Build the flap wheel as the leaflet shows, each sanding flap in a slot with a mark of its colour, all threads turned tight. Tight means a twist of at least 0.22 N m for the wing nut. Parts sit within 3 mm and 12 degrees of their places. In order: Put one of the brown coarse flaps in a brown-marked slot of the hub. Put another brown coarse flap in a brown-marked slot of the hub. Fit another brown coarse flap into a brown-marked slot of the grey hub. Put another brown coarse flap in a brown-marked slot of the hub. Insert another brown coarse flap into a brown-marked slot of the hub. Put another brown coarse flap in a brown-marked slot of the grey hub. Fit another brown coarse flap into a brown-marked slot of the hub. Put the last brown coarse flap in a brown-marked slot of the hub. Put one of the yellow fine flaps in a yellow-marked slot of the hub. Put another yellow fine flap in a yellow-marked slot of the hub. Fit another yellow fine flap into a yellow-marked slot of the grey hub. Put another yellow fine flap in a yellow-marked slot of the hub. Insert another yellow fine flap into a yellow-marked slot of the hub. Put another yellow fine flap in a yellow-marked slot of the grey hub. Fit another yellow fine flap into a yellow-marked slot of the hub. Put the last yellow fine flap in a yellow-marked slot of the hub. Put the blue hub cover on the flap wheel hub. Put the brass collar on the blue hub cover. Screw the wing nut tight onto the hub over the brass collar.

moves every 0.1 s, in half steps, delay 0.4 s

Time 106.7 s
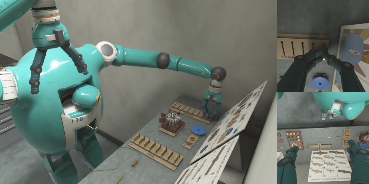C529 R444555373501600500561499579126t500425646i512574647m488574647e404533320 L590652464500600500579500438000t500509646i512493647m488493647e530593508

L452466482498412500500
L448486482498406502500
L446496481498404502500
L446500481496402500500e487516521
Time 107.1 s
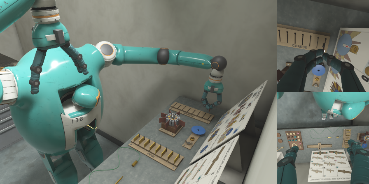C529 R444555373501600500561499579126t500425646i512574647m488574647e404533320 L586636462500600500592499460000t500507644i512494646m488494646e529587512

L446500481496402502500
L448500480496404502500
L448502480498404504500
L446502479498404504500
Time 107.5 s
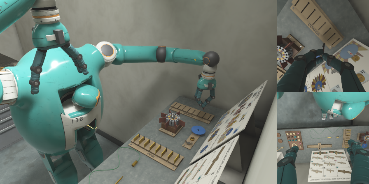C529 R444555373501600501561499579126t500425646i512574647m488574647e404533320 L574633458501600498596500528000t500507644i512494646m488494646e527588517

L448500482498406504500
L452500484498414504500
L461502485496426503500
L471510488498444504500
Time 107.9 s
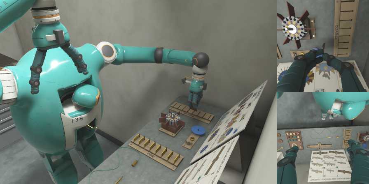C529 R444555373501600501561499579126t500425646i512574647m488574647e404533320 L563633454501600495555503583000t500507644i512494646m488494646e525591520

L481514494498464504500
L492514497500484502500
L498510500
hold
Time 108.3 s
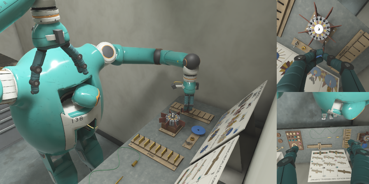C529 R444555373501600500561499579126t500425646i512574647m488574647e404533321 L553634450501600494495506600000t500507644i512494646m488494646e524593521

L500502500
hold
hold
hold
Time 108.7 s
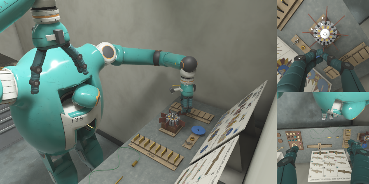C529 R444555373501600500561499579126t500425646i512574647m488574647e404533321 L552636450501600494488506599000t500507644i512494646m488494646e524595521

L500502500
L500504500498500500500
L500508500
L500508500498500498500
L500510500
L500510500500500500500
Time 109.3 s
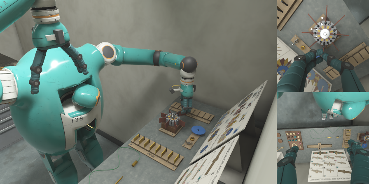C529 R444555373501600500561499579126t500425646i512574647m488574647e404533320 L552637450501600493488507599000t500507644i512494646m488494646e524595521

L500512500
L500512500
L500512500
L500510500
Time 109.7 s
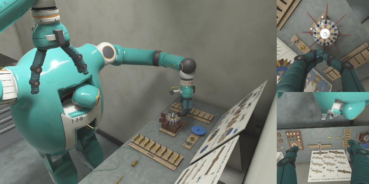C529 R444555373501600500561499579126t500425646i512574647m488574647e404533320 L552639450501600492488508599000t500507644i512494646m488494646e523596522

L500510500
L500512500
L500512500
L500512500
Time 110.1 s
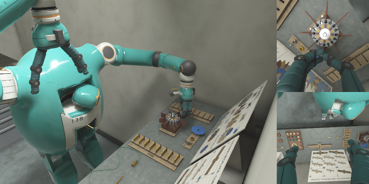C529 R444555373501600500561499579126t500425646i512574647m488574647e404533320 L552641450501600492488508599000t500507644i512494646m488494646e523597522

hold
hold
L500500500
hold
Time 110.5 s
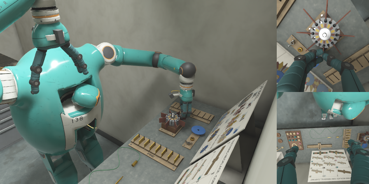C529 R444555373501600500561499579126t500425646i512574647m488574647e404533320 L552644450501600492488508599000t500507644i512494646m488494646e522598522

Lt500477486i500521489m500521489
Lt500491496i500508497m500508497
Lt500501500i500499500m500499500
Lt500502500i500498500m500498500
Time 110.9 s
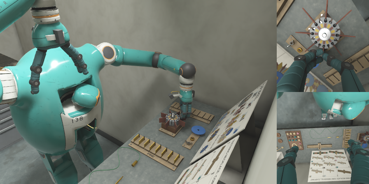C529 R444555373501600500561499579126t500425646i512574647m488574647e404533320 L552644450501600492488508599000t500507644i512494646m488494646e522598522

Lt500502500i500497500m500497500
hold
hold
Lt500501500i500498500m500498500
L500498500i500498500m500498500
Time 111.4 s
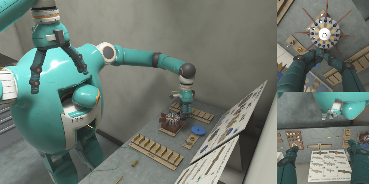C529 R444555373501600500561499579126t500425646i512574647m488574647e404533320 L552644450501600492488508599001t500510645i512492647m488491647e522598522

L500480500t500502501i500498500m500498500
L498460498500502500500
L485450492500518500500i500499500
L465452486502538498500t500501500
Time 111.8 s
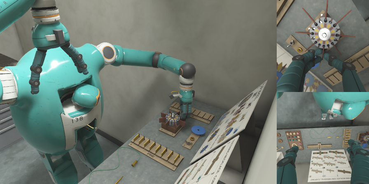C529 R444555373501600500561499579126t500425646i512574647m488574647e404533320 L552644450501600492488508599004t500511645i512490647m488489647e522598522

L443468475502564496500e511476491
L425490467504584497500t500501500e514480486
L416500466504592497500e513492477
L414500463502594496500e516488472
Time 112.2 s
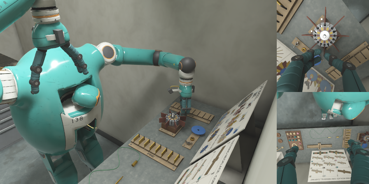C529 R444555373501600500561499579126t500425646i512574647m488574647e404533321 L548635448501600493502507600007t500512646i512488647m488488647e524594521

L414498463502596498500e517492462
L416500464504596498500e520490454
L418502462504594498500e521494446
L416510464504594500500
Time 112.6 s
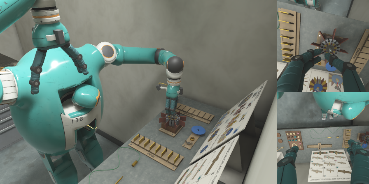C529 R444555373501600500561499579126t500425646i512574647m488574647e404533321 L531633441502600495563503578008t500513645i512488647m488488647e527590517

L414530463504596500500e514522431
L418550464504594500500e510522431
L423556469504586500500e504530430
L429552471502578500500
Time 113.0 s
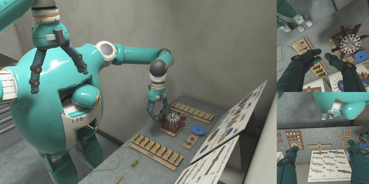C529 R444555373501600500561499579126t500425646i512574647m488574647e404533320 L512634433501600497598500517008t500513645i512488647m488488647e531590505

L444538477502560502500
L464522484502542502500
L481510492500522500500
hold
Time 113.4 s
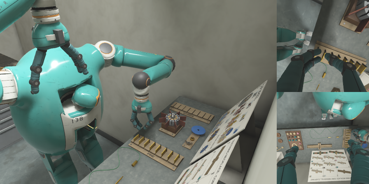C529 R444555373501600500561499579126t500425646i512574647m488574647e404533320 L496645426501600500589499454008t500513645i512488647m488488647e532597490

hold
hold
hold
L502506498500498500500
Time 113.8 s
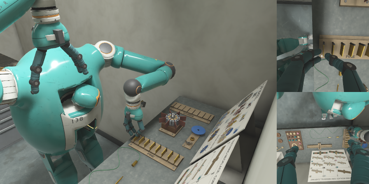C529 R444555373501600500561499579126t500425646i512574647m488574647e404533320 L491648424501600500578500437008t500513645i512488647m488488647e532600485

L502514498
L500522500500498500500
L500524500
L500520500
L500512500
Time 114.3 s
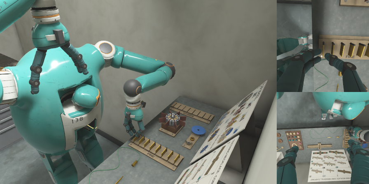C529 R444555373501600500561499579126t500425646i512574647m488574647e404533320 L491650423500600500579500438008t500513645i512488647m488488647e532601485

L500506500
hold
hold
hold
